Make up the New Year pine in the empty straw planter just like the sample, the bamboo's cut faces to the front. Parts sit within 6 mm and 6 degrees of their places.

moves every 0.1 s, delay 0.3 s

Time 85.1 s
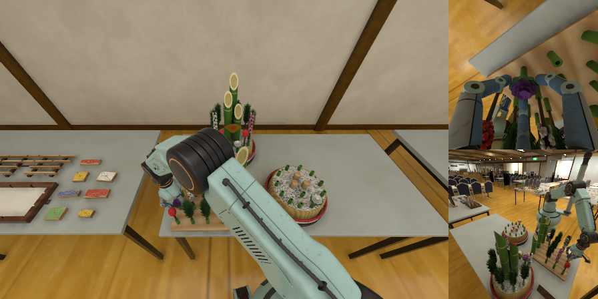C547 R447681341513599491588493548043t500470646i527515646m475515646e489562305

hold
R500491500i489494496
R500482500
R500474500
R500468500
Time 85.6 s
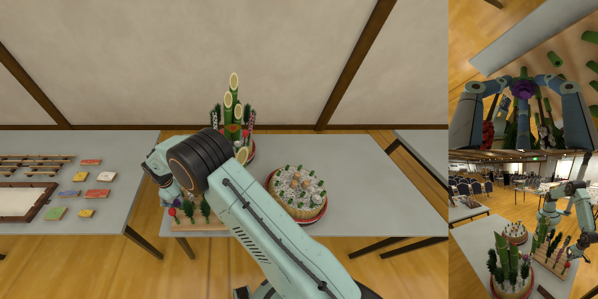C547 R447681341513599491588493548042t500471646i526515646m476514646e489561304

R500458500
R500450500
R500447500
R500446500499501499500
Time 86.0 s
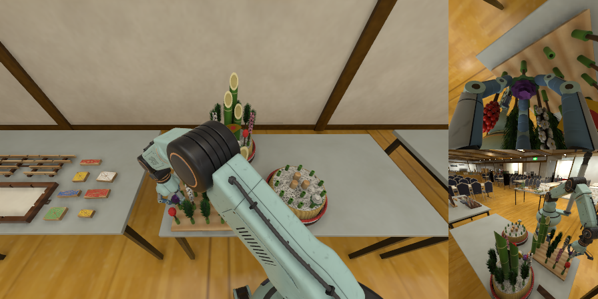C547 R447671341513599491588493548042t500471646i526515646m476514646e492555303

R503446500499502499500
R507446499500503500500
R517449497500503500500
R526454494500503499500
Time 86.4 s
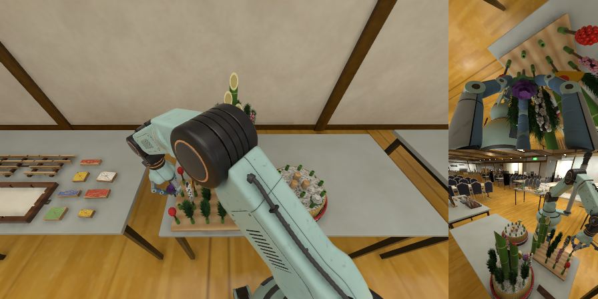C547 R447648341513599491588493547042t500471646i526515646m476514646e497544298

R533458494500503499500
R538462493499504500500
R542465493499504500500
R544468493500504499500
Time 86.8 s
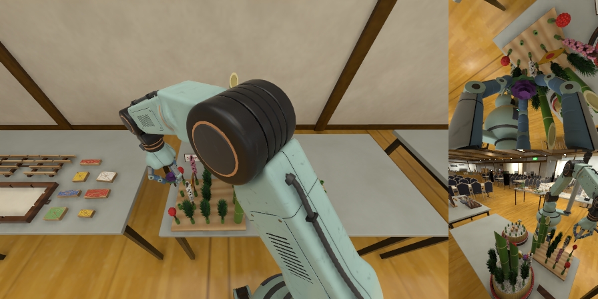C547 R454625339512599491590493543042t500471646i526515646m476514646e507531292

R546472493500504499500
R548475493499505499500
R549479494499505499500
R551482494500504499500
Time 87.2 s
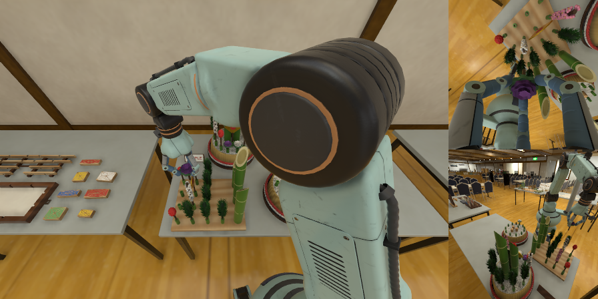C547 R475608336511599490593493537042t500471646i526515646m476514646e526516281

R553486494500504499500
R554491495499505500500
R555496496499505500500
R555501497500505499500
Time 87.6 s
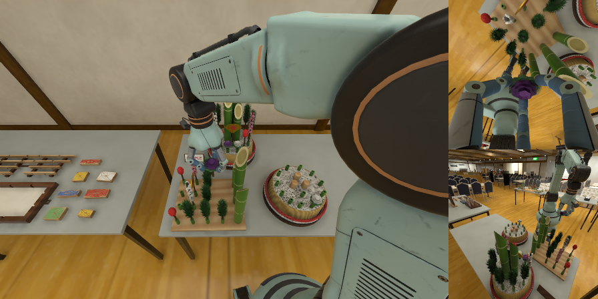C547 R494600333511599489595493532042t500471646i526515646m476514646e536511273

R555508498500505499500
R554513499500504499500
R551517501500504499500
R550521502500504499500
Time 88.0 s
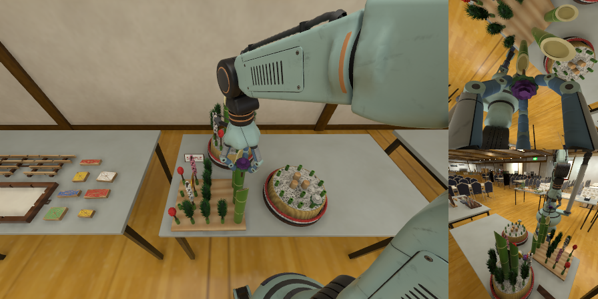C547 R517598331509599488597494524042t500471646i526515646m476514646e546508264

R549525502500504499500
R548529503500504499500
R547532503500504499500
R544533504500503499500
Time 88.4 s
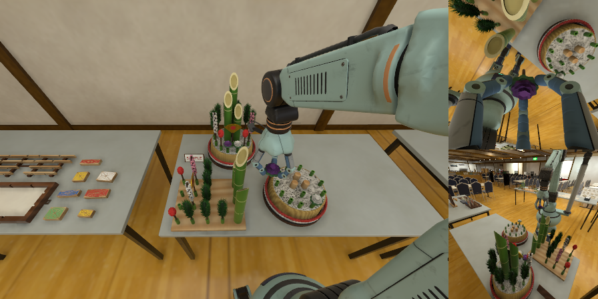C547 R543606330508599487598494517042t500471646i526515646m476514646e549507261

R543536504500503499500
R541538504501503499500
R538540504501503499500
R535542504
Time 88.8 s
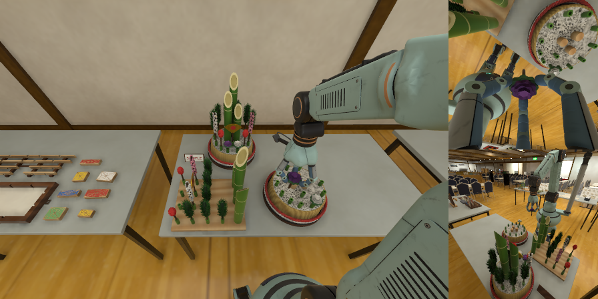C547 R563620331508599486599494511042t500471646i526515646m476514646e552509271

R529545504500501500500
R521544504501501500500i488494496m509495497
R512537502
R504525501
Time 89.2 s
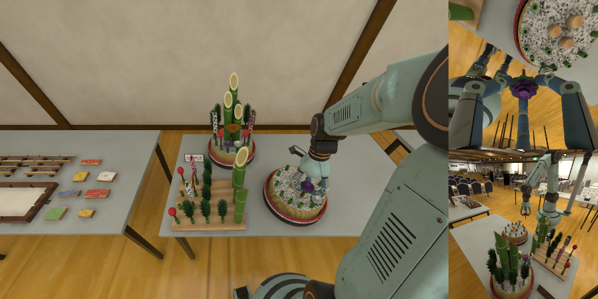C547 R577635333508599486599493508042t500471646i526515646m476514646e556513281

R500513500
hold
R500501500
hold
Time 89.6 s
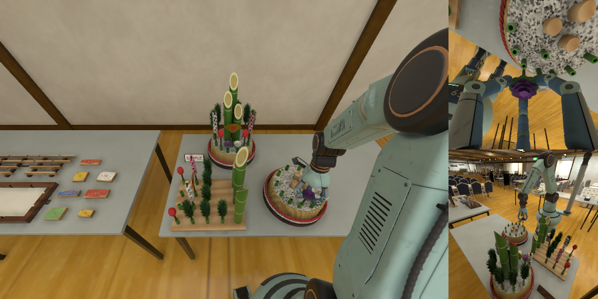C547 R583651333507599486600494507042t500471646i526515646m476514646e561519293

hold
R499501500
R499502500
R499504501
R500505501
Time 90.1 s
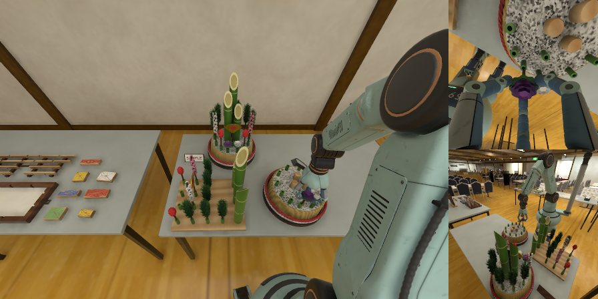C547 R583652334508599487600493507042t500471646i526515646m476514646e562520294

R500505500
R500505499
R500506499
R501506500
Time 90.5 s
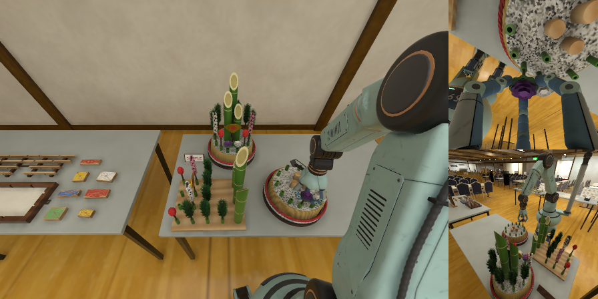C547 R583654334508599487600493507042t500471646i526515646m476514646e562521295

R501505500500500501500
R500505500
R500505500
R500506500
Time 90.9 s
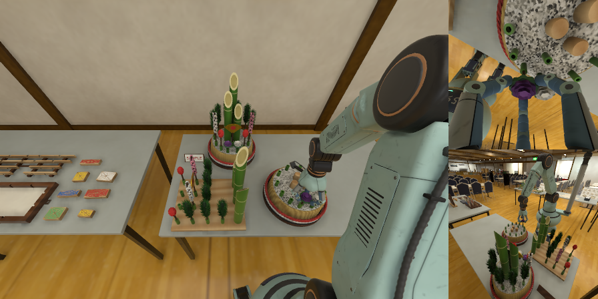C547 R583656334507599487600494507042t500471646i526515646m476514646e562522297

R500506500
R500506500
R500505500
R500505500
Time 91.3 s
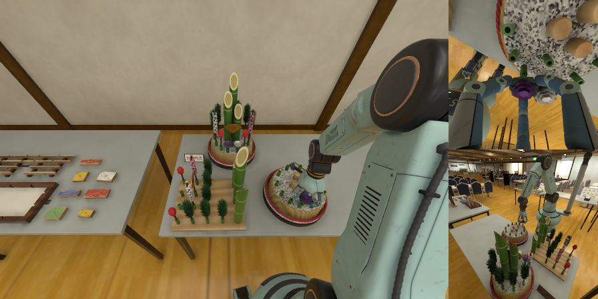C547 R583659334507599487600494507042t500471646i526515646m476514646e563523299

R500504500
hold
R500501500
Rm509496497
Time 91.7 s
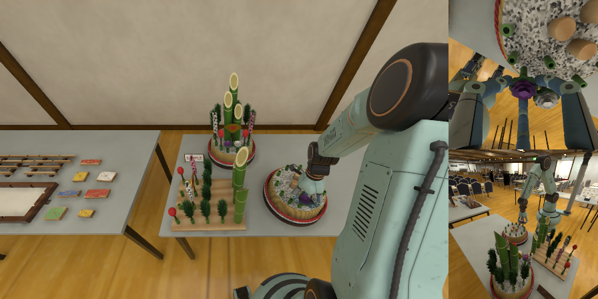C547 R583661334507599487600494507042t500471646i526515646m476514646e564524300

hold
Rt500504499i494497498m505498499
Rt500499500i499500500m500499500
R500500500t500498500i502501500m498501500
Rt500496500i504502500m497502500
Rt500496500i504502500m497502500
Ri502501500m497502500
Rt500498500i501500500m497502500
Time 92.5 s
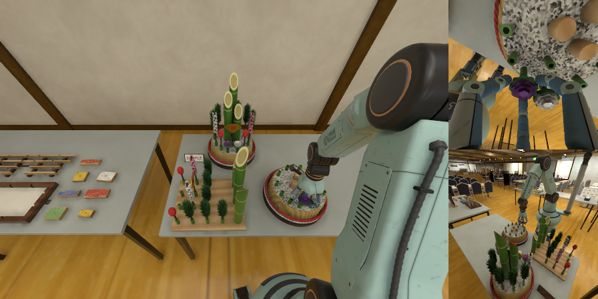C547 R583661334507599487600494507047t500469646i528517646m473515646e564525301

Rt500498500i501500500
R500496500
R500488500
R500478500
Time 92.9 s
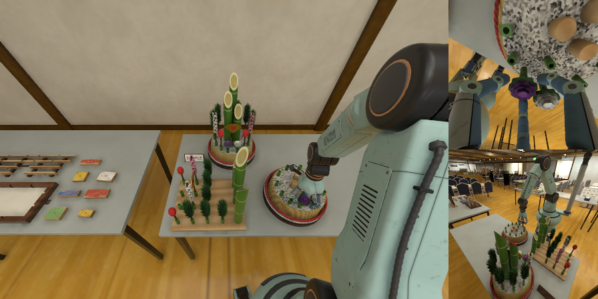C547 R583661334507599487600494507053t500465646i530518646m470517646e564525301

R499470501
R493468507
R483472517501500501500
R473476526
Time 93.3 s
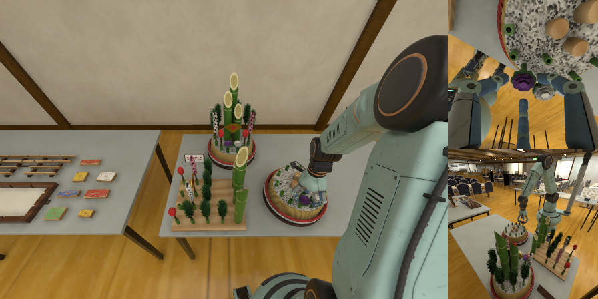C547 R583654334507599487600494507055t500464646i531518646m469518646e563522297

R466479531
R462482532
R459484533501500501500
R458486531502501501500
